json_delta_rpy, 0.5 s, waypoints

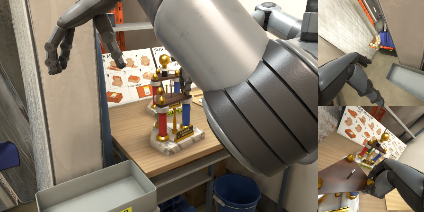R 473 -23 198, 0 0 -100, 85 -53 0, 17, tips 17 30 123, 25 64 125, 6 63 124, -13 42 56. L 291 441 408, 0 -1 -100, -64 -77 0, 96, tips 17 13 122, 29 -106 123, 6 -107 125, -18 -107 121. Base. Camera -162 645 509, 71 -59 -38, -65 -76 -3

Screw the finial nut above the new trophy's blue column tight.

{"right": {"position": {"x": 1.0, "y": -1.1, "z": -0.2}, "rotation": {"roll": -0.5, "pitch": 0.0, "yaw": -26.7}, "grip": 0.03, "thumb": {"thumb_x": 1.6, "thumb_y": 13.1, "thumb_z": -3.8}, "index": {"index_x": -1.0, "index_y": -7.9, "index_z": -2.1}, "middle": {"middle_x": 0.0, "middle_y": -5.1, "middle_z": -1.9}, "ring": {"ring_x": 0.1, "ring_y": 0.0, "ring_z": -0.1}}, "left": {"position": {"x": 0.5, "y": -0.3, "z": 0.0}}}
